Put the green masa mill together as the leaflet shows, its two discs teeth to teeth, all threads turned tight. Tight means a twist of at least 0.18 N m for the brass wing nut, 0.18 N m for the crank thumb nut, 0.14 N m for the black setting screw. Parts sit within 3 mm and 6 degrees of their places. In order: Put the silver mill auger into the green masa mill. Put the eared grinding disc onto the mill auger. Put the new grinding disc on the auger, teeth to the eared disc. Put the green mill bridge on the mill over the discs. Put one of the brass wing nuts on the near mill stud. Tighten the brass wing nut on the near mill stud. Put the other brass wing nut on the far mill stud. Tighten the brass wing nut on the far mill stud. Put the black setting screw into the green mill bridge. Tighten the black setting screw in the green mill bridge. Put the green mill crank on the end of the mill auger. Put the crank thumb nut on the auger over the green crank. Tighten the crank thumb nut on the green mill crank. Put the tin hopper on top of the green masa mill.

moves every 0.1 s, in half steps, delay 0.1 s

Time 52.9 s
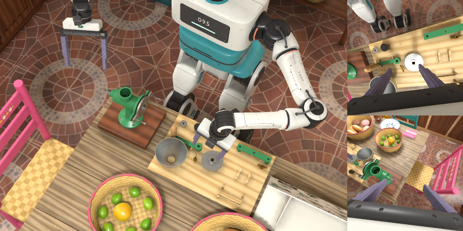C561 R414850496498587450401505512128e407841585 L526896433488599507582514445093e608839442

L525524485489516481500
L512512493
L504504498498502498500
hold
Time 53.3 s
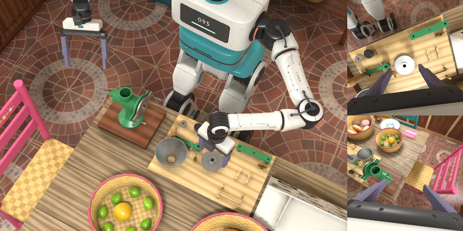C561 R414850496498587450401505512128e407841585 L531901430500600500577500436093e605838441

hold
hold
L500510500500494500500
L500522500500490500500
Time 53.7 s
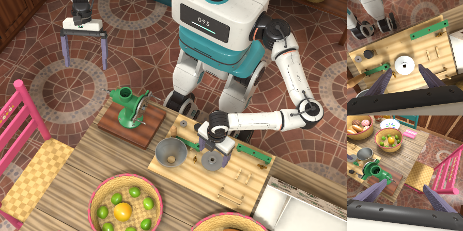C561 R414850496498587450401505512128e407841585 L531901430500600500577500437093e605838441

L500534502500486500500
L500542502500484500500
L500540502500488500500
L500534502
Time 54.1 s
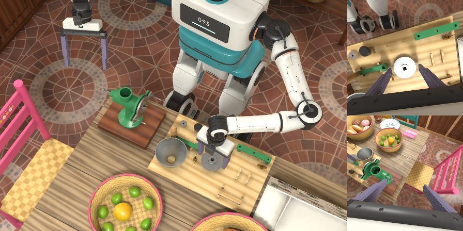C561 R414850496498587450401505512128e407841585 L531909430500600500584500445093e605841441

L500522500
L500514500
hold
L500502500
